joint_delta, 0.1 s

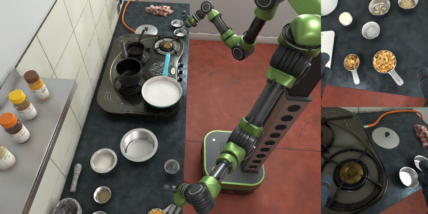R joints 46 2 115 43 -91 53, 508 -518 171, 63 -43 -65, -35 -90 26, 126, tips 0 -75 146, 12 74 147, -12 74 147. L joints 57 32 77 41 -115 34, 509 675 161, 52 21 -83, 0 -97 -24, 126, tips 0 75 145, 12 -74 147, -12 -74 147. Torso joints 766. Camera 499 973 1226, 6 -60 -80, -100 -9 0

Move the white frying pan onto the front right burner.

R431441542500559435500 L500500500500500500500
